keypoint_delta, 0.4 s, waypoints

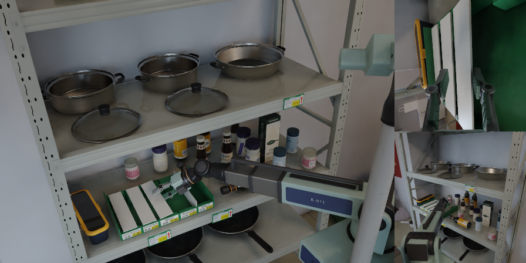R -204 1019 1223, -84 54 -3, 51 82 25, 39. Base. Camera 1075, -2 51 86, 100 5 0

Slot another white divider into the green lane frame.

R497494499520533509480469489
